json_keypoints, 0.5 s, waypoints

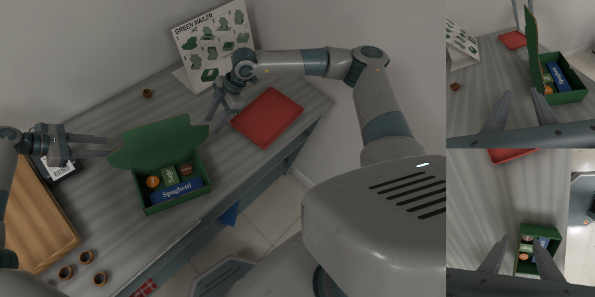R 593 -167 198, 4 35 -94, -99 15 2, 54. L 701 182 179, -12 -81 -57, -99 15 0, 44. Base. Camera 127 155 961, 41 -34 -85, -54 -84 7
{"right": {"points": [588.2, -208.8, 310.6, 629.1, -172.5, 197.7, 556.2, -161.1, 199.0]}, "left": {"points": [715.7, 279.3, 247.5, 669.2, 187.0, 178.7, 732.5, 177.3, 178.7]}, "base": [0.0, 0.0, 0.000]}

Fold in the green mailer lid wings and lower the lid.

{"right": {"points": [600.5, -124.8, 311.1, 642.1, -88.8, 198.3, 569.2, -77.3, 199.2]}, "left": {"points": [714.6, 280.2, 247.9, 668.5, 187.7, 179.1, 731.8, 178.2, 179.2]}}
